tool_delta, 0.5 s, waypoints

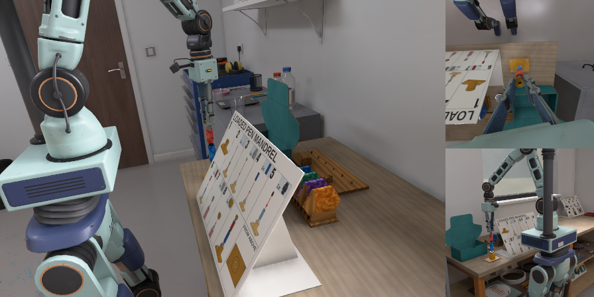R -73 272 915, 0 100 0, -44 0 90, 22. Base. Camera 501, -4 39 92, 100 9 0

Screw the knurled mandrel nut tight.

R500500500500500627478 B500500500
